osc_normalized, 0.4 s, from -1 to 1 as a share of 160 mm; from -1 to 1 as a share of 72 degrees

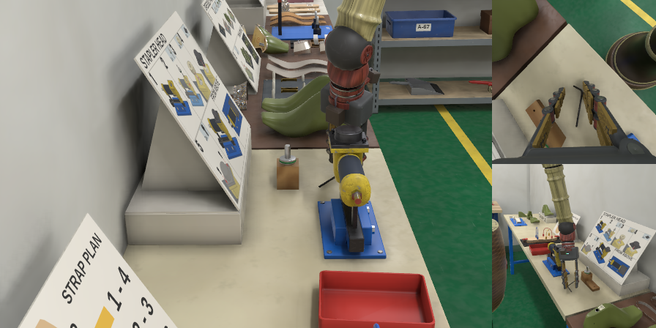R 487 -86 837, -2 -38 -93, -79 58 -21, 39. Base. Camera 583 1171 1355, 8 -92 -39, -100 -7 -3

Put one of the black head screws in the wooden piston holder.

[-0.001, 0.003, 0.076, 0.005, -0.001, 0.007, 0.80, 0.000, 0.000, 0.000]
